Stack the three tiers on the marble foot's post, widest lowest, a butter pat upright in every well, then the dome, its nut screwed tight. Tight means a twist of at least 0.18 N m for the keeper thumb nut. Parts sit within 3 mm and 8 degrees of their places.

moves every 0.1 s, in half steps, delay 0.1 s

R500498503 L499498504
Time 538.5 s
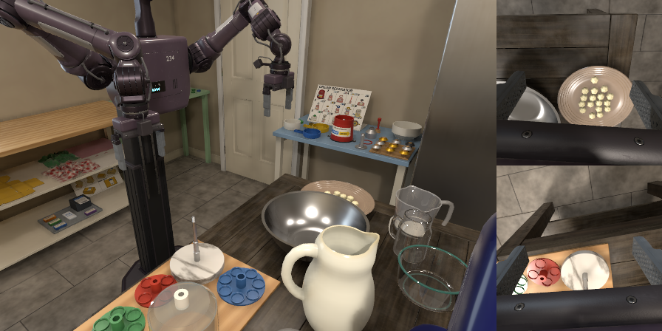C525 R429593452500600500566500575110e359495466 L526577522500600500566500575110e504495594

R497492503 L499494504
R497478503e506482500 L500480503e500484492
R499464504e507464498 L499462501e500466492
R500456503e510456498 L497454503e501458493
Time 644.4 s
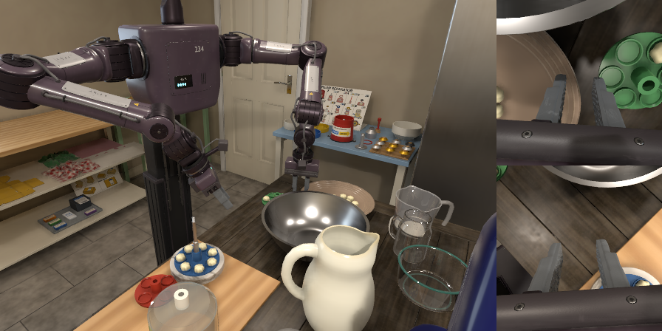C525 R487619442551585512525499403035e383531417 L549644496500600500405500531027e558535558

L594500511500540500500
L588500508499536499500
L567500508499528499500
L543500507500518500500
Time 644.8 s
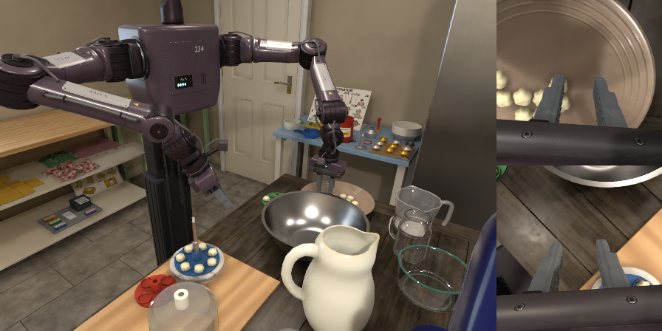C525 R487619442551585512524499403035e383531417 L570645498500600500419500558030e558533559

L519498504500510500500
hold
hold
hold
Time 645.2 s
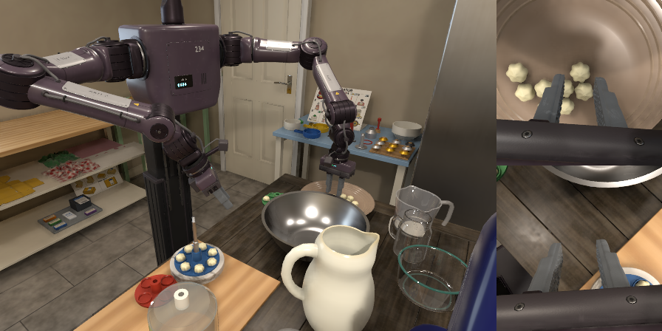C525 R487619442551585512525499403035e383531417 L576645499499600500425500566030e558533558

hold
hold
L496500502
hold
hold
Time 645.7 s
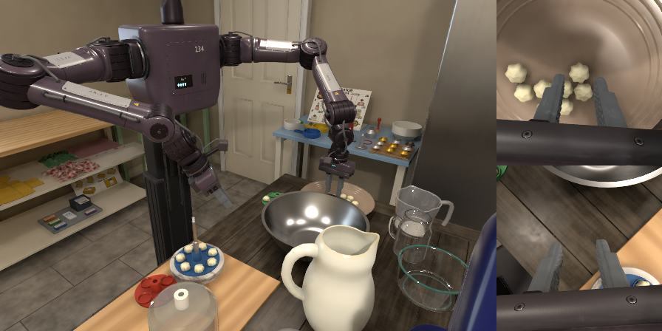C525 R487619442551585512524499403035e383531417 L576645499500600500424500566030e558533558

hold
L499514501
L499530501
L499534501
L499526501
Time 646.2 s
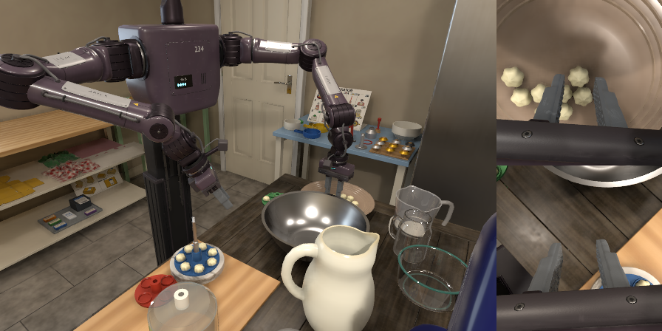C525 R487619442551585512525499403035e383531417 L576648499500600500424500566030e558535557

L497512503
L499502501
hold
L499498501501500499497
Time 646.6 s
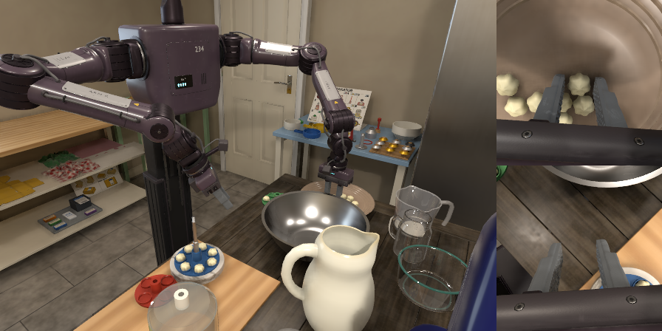C525 R487619442551585512525499403035e383531417 L576652499500600500424500566030e557537556

L499498501501500499496
L499500501
hold
L499498501500500500497
